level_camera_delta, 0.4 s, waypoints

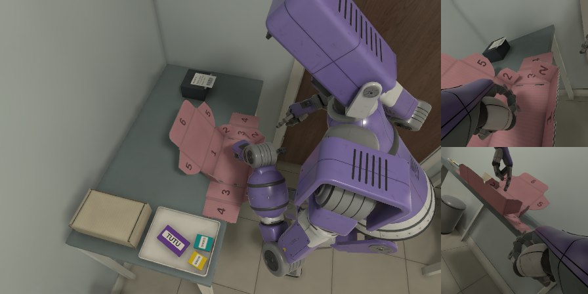R 302 957 768, -34 94 -7, -92 -34 -18, 0, tips 33 78 94, 29 110 121, 5 40 64, -10 38 59. L 85 865 525, 2 100 0, 45 -1 -89, 0, tips 33 -78 95, 29 -109 122, 6 -40 64, -10 -37 58. Base. Camera 1670, 0 83 56, 100 1 0

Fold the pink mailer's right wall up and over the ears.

R499500500500500500500t500500500i500501500m500500500r500500501 L526489507497461500500t500500500i500500500m500500500r500500500 B500500500
